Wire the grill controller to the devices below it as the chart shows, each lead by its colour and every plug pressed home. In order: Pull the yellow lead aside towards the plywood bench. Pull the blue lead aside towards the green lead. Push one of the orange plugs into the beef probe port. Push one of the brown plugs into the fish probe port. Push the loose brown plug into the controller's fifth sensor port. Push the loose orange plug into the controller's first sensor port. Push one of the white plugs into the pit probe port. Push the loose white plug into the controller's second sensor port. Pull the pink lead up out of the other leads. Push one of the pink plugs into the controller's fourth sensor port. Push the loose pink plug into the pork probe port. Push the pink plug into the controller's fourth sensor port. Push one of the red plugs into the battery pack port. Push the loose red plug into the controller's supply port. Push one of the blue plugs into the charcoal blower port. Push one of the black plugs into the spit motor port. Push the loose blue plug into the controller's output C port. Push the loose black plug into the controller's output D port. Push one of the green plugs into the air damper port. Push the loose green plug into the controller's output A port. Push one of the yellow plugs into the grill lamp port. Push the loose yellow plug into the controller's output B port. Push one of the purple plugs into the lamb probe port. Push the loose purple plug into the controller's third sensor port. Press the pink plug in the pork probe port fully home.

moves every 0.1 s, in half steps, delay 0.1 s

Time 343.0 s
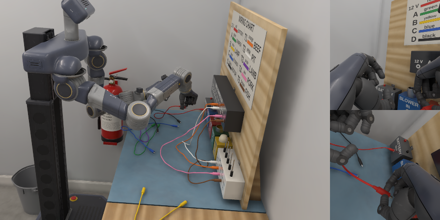C524 R534658606499600497545503589000t518536605i519556607m507545562r490543556l478542551e481632525 L517646622594535499474569432011t518472606i518434608m506456575r490460566l479461560e413687653

R493496511 L489510445500506502500e561492518
L492508461500508502500e534494505
L494504479e516498501
L497500494e506500501
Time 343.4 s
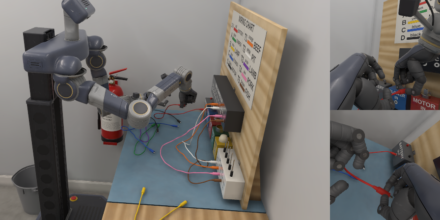C524 R534657608499600497542503591000t518536605i519556607m507545562r490543556l478542551e481631527 L515648611593536495470568433011t518472606i518434608m506456575r490460566l479461560e426685657

Le502500498
hold
hold
R498498500 L508506501496502498500
L518512502495504493500
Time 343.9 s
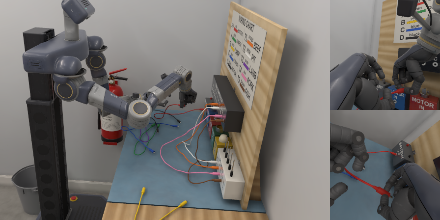C524 R534657608499600497542503591000t518536605i519556607m507545562r490543556l478542551e481631527 L515648611593536495469568433011t518472606i518434608m506456575r490460566l479461560e426685657

L528518503491506489500
L536522501487508487500
L538522502489506489500
L536518501493504493500
